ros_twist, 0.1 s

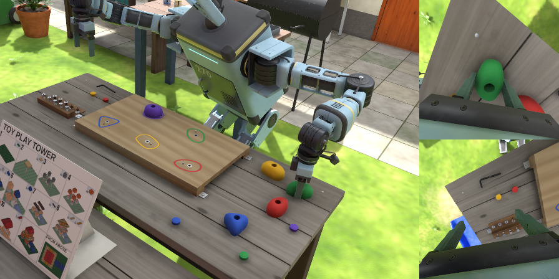R 480 -393 1001, 0 0 -100, 0 100 0, 110. L 273 608 817, 0 0 -100, 86 51 0, 54. Base. Camera 1291 1141 1684, -61 -58 -54, -73 68 9

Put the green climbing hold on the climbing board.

right_twist: {linear: {x: 0.000, y: 0.000, z: 0.000}, angular: {x: 0.00, y: 0.00, z: 0.00}}
right_gripper: {position: 0.110}
left_twist: {linear: {x: 0.000, y: 0.000, z: 0.041}, angular: {x: 0.00, y: 0.00, z: 0.00}}
left_gripper: {position: 0.045}
cmd_vel: {linear: {x: 0.000, y: 0.000}, angular: {z: 0.00}}
